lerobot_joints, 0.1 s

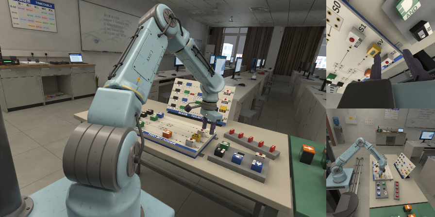R joints -24 45 -39 99 21 58 -12, 589 -17 105, 0 1 -100, -58 -81 -1, 46. Torso joints 506. Base. Camera -128 -248 415, 80 52 -31, 56 -83 7
{"j1.pos": -23.6, "j2.pos": 44.6, "j3.pos": -38.9, "j4.pos": 99.3, "j5.pos": 21.0, "j6.pos": 57.6, "j7.pos": -11.7, "grip.pos": 64, "t1.pos": 506.3, "forward.pos": 0.0, "left.pos": 0.0, "turn_left.pos": 0.0}

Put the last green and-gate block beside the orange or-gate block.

{"j1.pos": -13.7, "j2.pos": 45.1, "j3.pos": -32.2, "j4.pos": 95.6, "j5.pos": 16.0, "j6.pos": 56.1, "j7.pos": -29.8, "grip.pos": 64, "t1.pos": 506.3, "forward.pos": 0.0, "left.pos": 0.1, "turn_left.pos": 0.0}
